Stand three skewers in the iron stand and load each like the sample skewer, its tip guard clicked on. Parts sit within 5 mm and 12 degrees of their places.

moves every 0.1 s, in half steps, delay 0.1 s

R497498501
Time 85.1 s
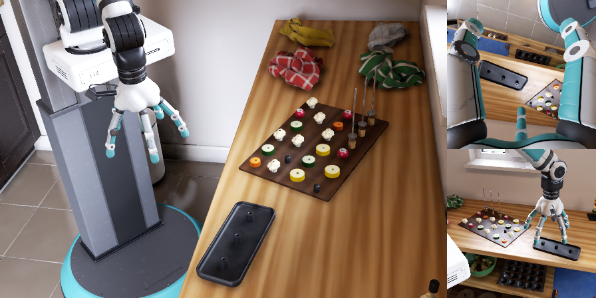C536 R442675511500600500579500561158t500410647i585472647m553573647r447573647l415472647e406554586

B503505500
B509516500
B517529500
B522537500
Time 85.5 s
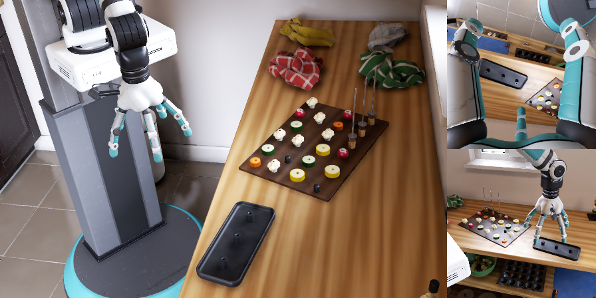C536 R447675512500600500579500561158t500410647i585472647m553573647r447573647l415472647e413554587

B521536500
B516527500
B508513500
hold
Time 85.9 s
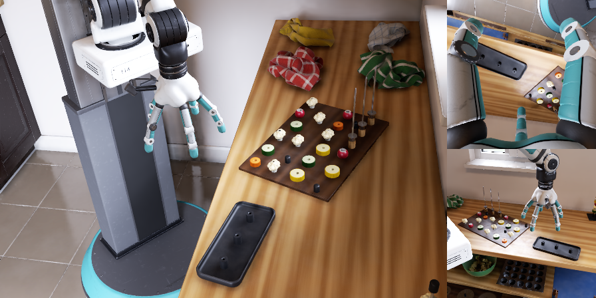C536 R464675514499600500579501561158t500410647i585472647m553573647r447573647l415472647e426554589

hold
hold
hold
hold
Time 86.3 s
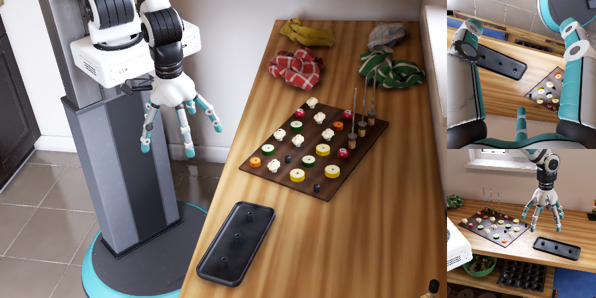C536 R461675514500600500579500561158t500410647i585472647m553573647r447573647l415472647e426554589

hold
hold
hold
R502488505t500503500i497501500m498498500r502498500l503501500
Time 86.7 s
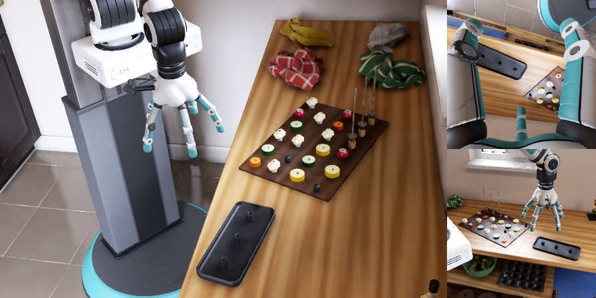C536 R462675514500600500579500561158t500410647i585472647m553573647r447573647l415472647e426554589

R511480511t500506500i494502500m496495500r504495500l506502500
R534482524t500509500i491503500m495492500r505492500l509503500
R554492538500502500500t500511500i490503500m494491500r506491500l510503500
R566500545500504500500t500509500i490503500m494491500r506491500l510503500
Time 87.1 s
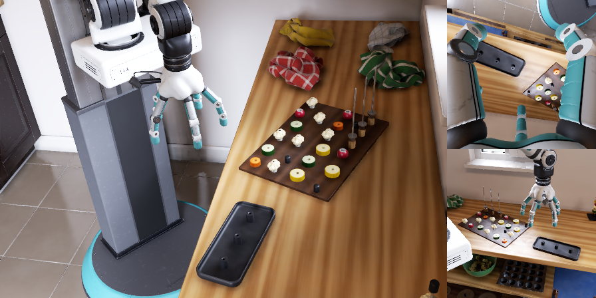C536 R471672520499600500580500560141t500422647i575476647m546563647r454563647l425476647e427553592

R567504548500504500500t500507500i490503500m494491500r506491500l510503500
R567504548501504498500t500505500i490503500m494491500r506491500l510503500
R567504548501506498500t500505500i490504500m493491500r507491500l510504500
R567504548501506498500t500506500i490504500m493491500r507491500l510504500
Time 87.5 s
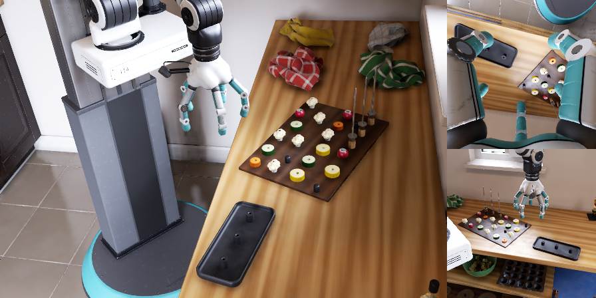C536 R484673529499600500582501557122t500428647i564479647m540554647r460554647l436479647e431553594

R567506548501506498500t500507500i490504500m493491500r507491500l510504500
R567506548501508498500t500508500i489503500m493491500r507491500l511503500
R567504548500508500500t500509500i489503500m493491500r507491500l511503500
R567504548500506500500t500509500i489503500m493491500r507491500l511503500
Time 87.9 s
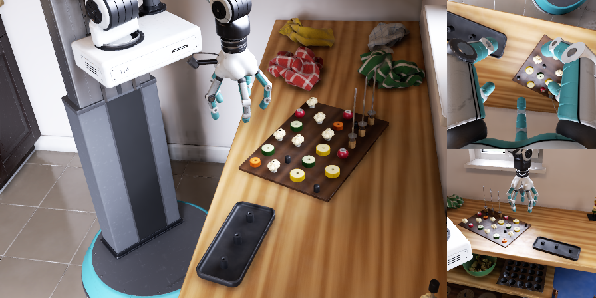C536 R499675539499600500585501553098t500437647i552483647m532544647r468544647l448483647e437555596

R567504548501506498500t500509500i489504500m493490500r507490500l511504500
R567504548501506498500t500509500i489504500m493490500r507490500l511504500
R568504546501506498500t500509500i488504500m493490500r507490500l512504500
R568506546501506498500t500510500i488504500m493490500r507490500l512504500
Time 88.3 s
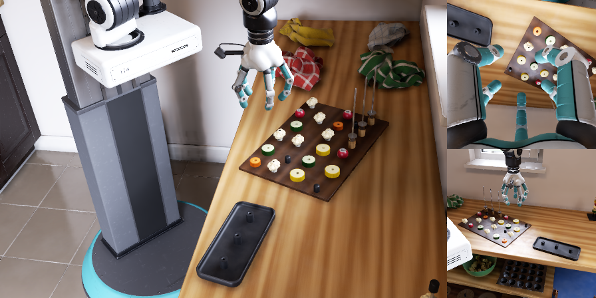C536 R515676550499600500587501549073t500448647i540487647m524533647r476533647l460487647e444557596

R565506547501506498500t500511500i488504500m493490500r507490500l512504500
R565504547501506498500t500512499i488504499m493490499r507490499l512504499
R567504548501506498500t500512499i488504499m493490499r507490499l512504499
R567504548501506498500t500511500i488504500m493490500r507490500l512504500
